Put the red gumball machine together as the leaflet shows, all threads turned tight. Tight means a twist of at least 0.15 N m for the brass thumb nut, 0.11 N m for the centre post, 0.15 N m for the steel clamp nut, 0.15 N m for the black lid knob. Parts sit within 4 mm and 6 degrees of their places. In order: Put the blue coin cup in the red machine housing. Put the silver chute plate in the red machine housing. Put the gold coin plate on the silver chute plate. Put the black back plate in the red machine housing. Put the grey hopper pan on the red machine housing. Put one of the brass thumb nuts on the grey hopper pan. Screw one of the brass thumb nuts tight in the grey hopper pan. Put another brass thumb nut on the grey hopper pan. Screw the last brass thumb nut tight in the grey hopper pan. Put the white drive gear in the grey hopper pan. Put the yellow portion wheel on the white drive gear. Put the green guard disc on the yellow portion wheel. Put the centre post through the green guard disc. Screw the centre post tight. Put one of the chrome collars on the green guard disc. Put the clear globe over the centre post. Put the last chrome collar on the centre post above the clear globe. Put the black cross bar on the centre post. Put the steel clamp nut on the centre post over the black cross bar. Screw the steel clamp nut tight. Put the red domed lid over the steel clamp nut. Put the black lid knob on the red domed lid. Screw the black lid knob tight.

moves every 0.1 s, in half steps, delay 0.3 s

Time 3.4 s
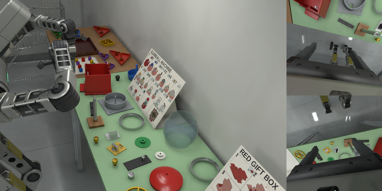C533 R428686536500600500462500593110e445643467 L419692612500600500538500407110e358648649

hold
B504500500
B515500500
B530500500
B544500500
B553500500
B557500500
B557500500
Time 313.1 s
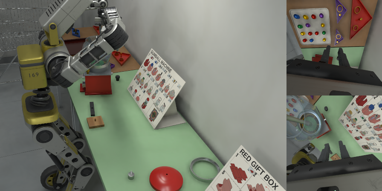C533 R478676626507597523598497483030e483621542 L449698737500600500599500512026e379654723

R570532419500520498500e497530425
R568530419500520498500e492530428
R568530419501520496500e488534431
R568530419501520496500
R568530419502520498500
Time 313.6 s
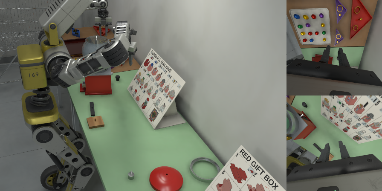C533 R497684604513597522593496464030e484630520 L449698737500600500599500512026e379654723

R568532419502520498500
R570532419502522498500
R570532419502522498500
R568530419501520496500e480532461
R568530419501520496500e479528465
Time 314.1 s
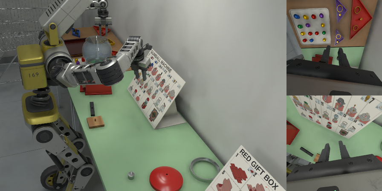C533 R516693582519596521584495447030e480643503 L449698737500600500599500512026e379654723

R568530419503520495500e482530471
R570532419504520497500
R570530419504520497500
R568530419503520495500
R568530419503520495500
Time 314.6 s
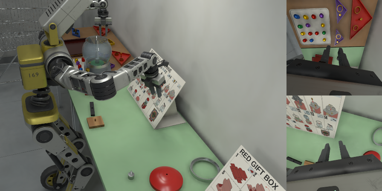C533 R535702559526595519572494431030e475652494 L449698737500600500599500512026e379654723

R568530419504520497500
R568530421505520497500
R568530421505520495500
R568530421505520495500
R568530421505518495500
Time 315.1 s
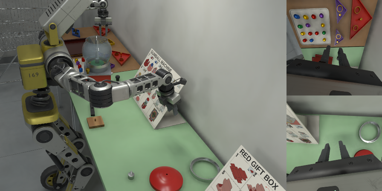C533 R554710537531593517558496419030e474657492 L449698737500600500599500512026e379654723

R566528424505518495500
R558524433505516497500
R548520446504514497500
R537514460504510497500
R527510470502508498500
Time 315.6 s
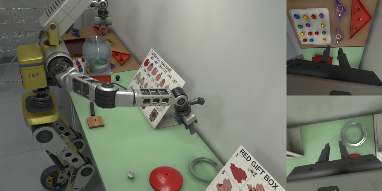C533 R572718516537591516543499410030e480661497 L449698737500600500599500512026e379654723

R515506485
hold
hold
R500500500
hold
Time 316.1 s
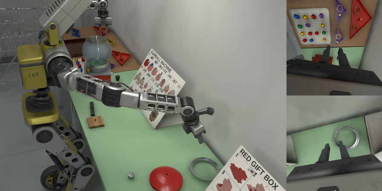C533 R578721509539591515537499407030e485663502 L449698737500600500599500512026e379654723

R500510500e500506500 L500510500e500510500
R500526500e500522500 L500526500e500526500
R500540500e500538500 L500542500e498538500
R500550500e500544500 L500550500e498542500
R500546500e500542500 L500546500e498542500
R500538500e500538500 L500538500e500540500
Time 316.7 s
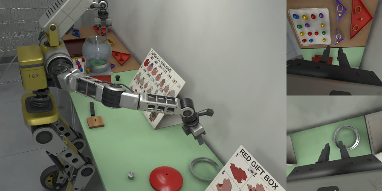C533 R578725509540591515537499407030e485668502 L449702737500600500599500512026e379659723

R500538500e500538500 L500538500e500538500
R500538500e500538500 L500536500e500536500
R500528500e498532498 L500528500e500534500
R500514500e498522498 L500514500e500524498
R500502500
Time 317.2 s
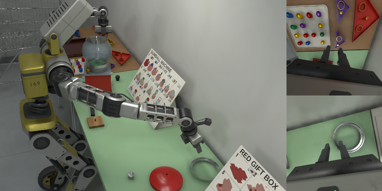C533 R578737509540591515537499407030e485679502 L449714737500600500599500512026e379670723

L500498500
hold
hold
R500514500502500500500
R500526500
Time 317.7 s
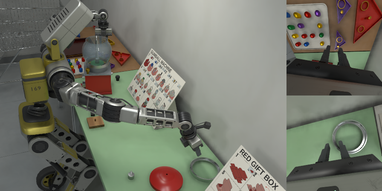C533 R578740509540591515537499407030e484681502 L449717737500600500599500512026e379673723

R500526500
R500518500
R500510500
hold
hold
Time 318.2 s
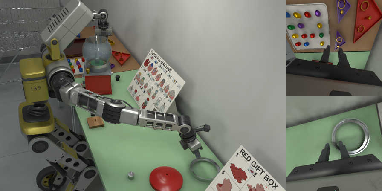C533 R578744509540590516537500407030e485683502 L449717737500600500599500512026e379673723

hold
R500500500500502502500
hold
R500500500500500500500
hold
R500502500
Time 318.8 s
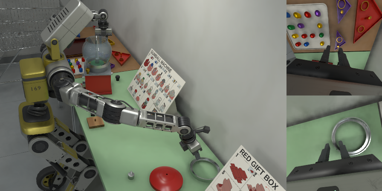C533 R578745509539591516537500407030e485684503 L449717737500600500599500512026e379673723

R505514505
R512526508
R514534509
R514534507
R513528506
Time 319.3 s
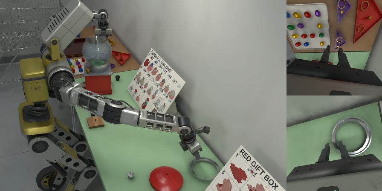C533 R579747510539591516537500407030e487685504 L449717737500600500599500512026e379673723

R509520504
hold
R500502500
hold
hold
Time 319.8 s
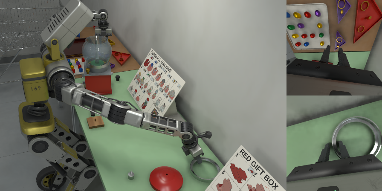C533 R582754511539591516537500407030e490690510 L449717737500600500599500512026e379673723

R500500500500500500470
hold
hold
hold
hold
hold
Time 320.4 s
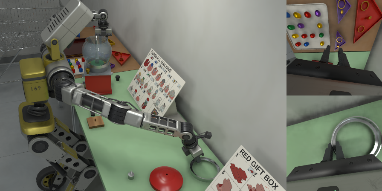C533 R582754511539591516537500407011e490690510 L449717737500600500599500512026e379673723

R498480502500498500500
R493460507498496500500
R476448523494486501500
R456444543489476504500
R444440556487472505500
R441436561487468507500
R439436561487466507500e475466478
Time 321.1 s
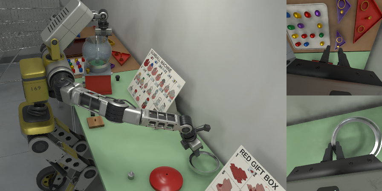C533 R576744516537592516546497411011e485682503 L449717737500600500599500512026e379673723

R437436563489466506500e478468484
R437436563489466506500
R437436563489466508500
R437436563489466508500
R437436563491466508500
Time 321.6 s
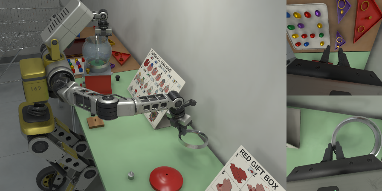C533 R560727533527595514571490431011e478674497 L449717737500600500599500512026e379673723

R437436565491466508500
R439436565491464508500
R439436563493464507500e504464520
R437436563495466507500e504462522
R436438566495464507500e505464526
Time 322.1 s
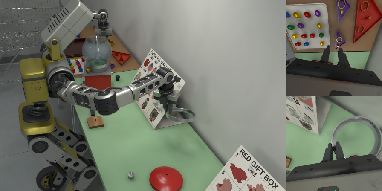C533 R542709550516598513590490458011e478667499 L449717737500600500599500512026e379673723

R436442566495464507500e508464531
R434450568495462507500e509466533
R430456571496460509500e509468537
R428462571498460509500e510470541
R429464573500460508500e510470543
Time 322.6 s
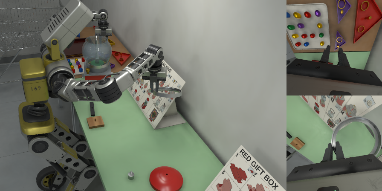C533 R525693568506599512600495492011e480657506 L449717737500600500599500512026e379672723

R429464573500460508500e509470547
R426464572500460510500e508470551
R427462574502460510500
R429462573504460509500
R428464571504460509500
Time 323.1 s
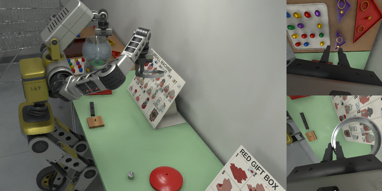C533 R504683588493599509595504530011e482648519 L449717737500600500599500512026e379673723

R429464573504460509500
R429462573506460509500e499476567
R429462573508460509500e493476569
R428462571508460509500e492482573
R428464571508460511500e491486577
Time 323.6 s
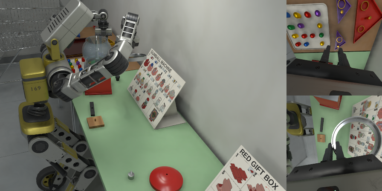C533 R485673608481598508576510564011e484642537 L449717737500600500599500512026e379673723

R429464573510462510500
R427464574512462510500
R427472574512460510500
R427484574513460512500
R432506568513466512500e483508569
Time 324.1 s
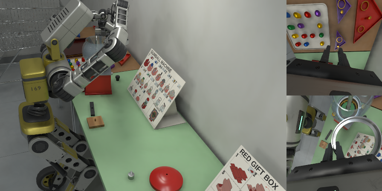C533 R464663628469595506546509589011e480638558 L449717737500600500599500512026e379673723

R441526561512470510500
R454536548509476506500
R468538535507482505500
R481532518505490503500
R495524505
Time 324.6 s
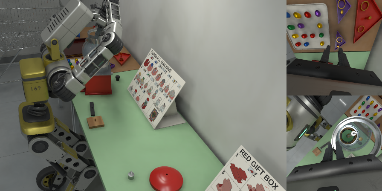C533 R447665646459591504515502599011e476641576 L449717737500600500599500512026e379673723

R500514500
R502506500
hold
hold
hold
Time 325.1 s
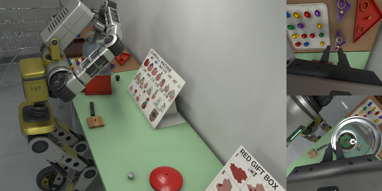C533 R445671648458591504510500599011e478644578 L449717737500600500599500512026e379673723

R500500500
R502502500
R504506499
R502508500
R500510500
R500510500
R500510500
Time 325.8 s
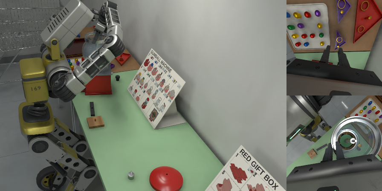C533 R445672648458591504511500599011e478645578 L449717737500600500599500512026e379673723

R500510500
R500508500
hold
hold
R500502500500500500510
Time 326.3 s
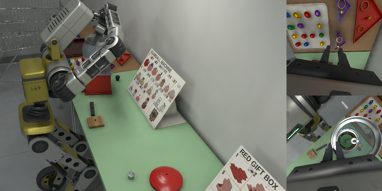C533 R445675648458590504511500599011e479646577 L449717737500600500599500512026e379673723

R500502500500500500509
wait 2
R500498500
R500492500
R500486500
R500490500
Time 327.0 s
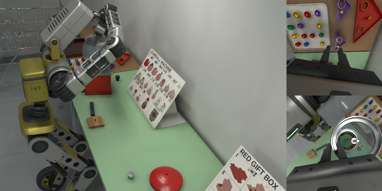C533 R445675648458590504511500599020e480646577 L449717737500600500599500512026e379673723

R500496500
hold
hold
R500496500 L500496500
R500488500e498484498 L500488500e500488500
R500476500e498470498 L500476500e498474500
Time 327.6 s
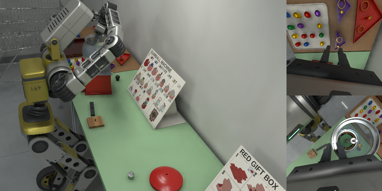C533 R445673648458591504511500599020e479645577 L449717737500600500599500512026e379673723

R500464500e500462500 L500464500e500464500
R500454500e498458500 L500454500e500458500
R500448500e496456503 L500448500e500456500
R500454500e498458500 L500452500e500458500
R500460500e500458500 L500460500e500460500
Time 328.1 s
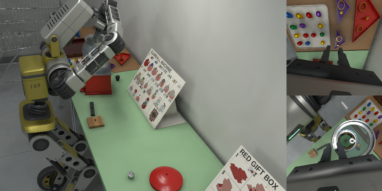C533 R445667648458590504511500599020e478637577 L449710737500600500599500512026e379665723

R500460500e500458500 L500462500e498460500
R500460500e500458500 L500460500e498458500
R500460500e500460500 L500460500e498458500
R500460500e500460500 L500460500e500460500
R500458500e500460500 L500460500e500460500
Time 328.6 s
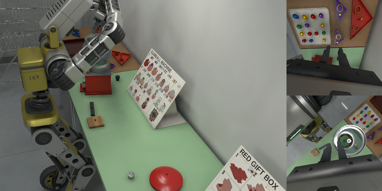C533 R445654648458591504511500599020e478626578 L449698737500600500599500512026e379654723

R500460500e500460500 L500460500e500460500
R500462500e500460500 L500460500e498460500
R500462500e500460500 L500460500e498460500
R500462500e502462500 L500464500e498462500
R500472500e504464499 L500472500e498464500
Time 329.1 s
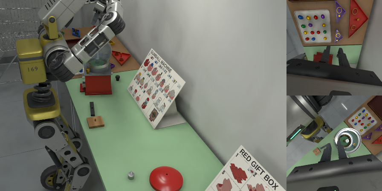C533 R445643648458591504511500599020e478614578 L449687737500600500599500512026e379642723

R500484500e504476497 L500484500e498476500
Le498492500
hold
hold
hold
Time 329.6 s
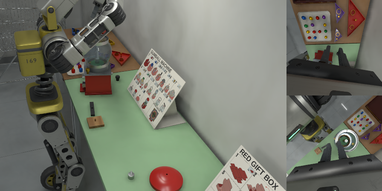C533 R445636648458591504511500599020e479607577 L449679737500600500599500512026e379635723

R500518492502490498524
R501538484505476493500
R501560473508464490500
R499576465508454488500
R498588460507446486500
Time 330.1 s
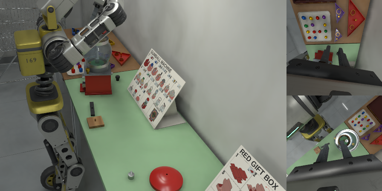C533 R445640646460591502502498600044e480609576 L449679737500600500599500512026e379635723

R500592457507442486500e523532491
R500594457506440487500e521532492
R500594457504440489500e520538498
R500594457502440489500
R500594457500440492500
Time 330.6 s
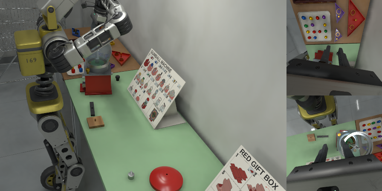C533 R445664635473596492453494588044e487618573 L449679737500600500599500512026e379635723

R500596457496440493500
R500596459495440495500
R500596459495440497500e507542513
R500598459493442497500
R498598460491444498500
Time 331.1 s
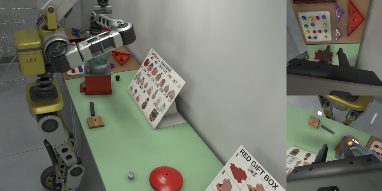C533 R445691624488597479412499547044e492631575 L449679737500600500599500512026e379635723

R499598462490446500500
R501598465490450502500
R500598469490456502500
R500594478492470502500
R500588488496484501500
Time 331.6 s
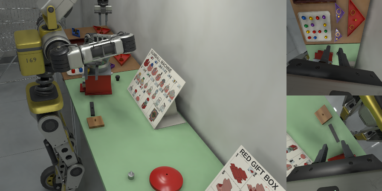C533 R445718613502595469400501496044e492645580 L449679737500600500599500512026e379635723

R501576496e489540514
R502562498e492530510
R501542496
R501526494
R501512496
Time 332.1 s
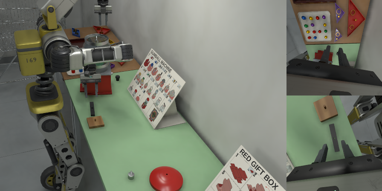C533 R445741609507594466402500481044e489657585 L449679737500600500599500512026e379635723

R500506498
hold
hold
hold
R501512494
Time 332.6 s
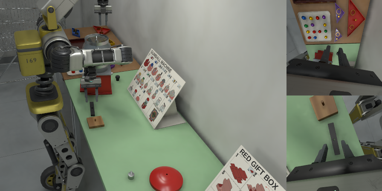C533 R445745608506594466402500481044e489660584 L449679737500600500599500512026e379635723

R502528487500498500500
R504536487
R502536487
R502528489
R503520493
R502510498
